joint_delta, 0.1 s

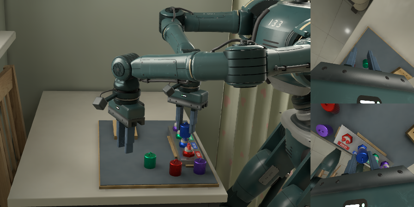R joints 89 10 -101 105 -94 80 -134, 347 32 92, -1 -1 -100, 76 -65 0, 33. L joints 94 36 -105 80 -84 79 -113, 541 210 116, 0 0 -100, 41 -91 0, 31. Torso joints 352. Base. Camera 625 1305 622, -13 -93 -33, -99 12 5

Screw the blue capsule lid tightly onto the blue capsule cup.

R494501494502489492502484
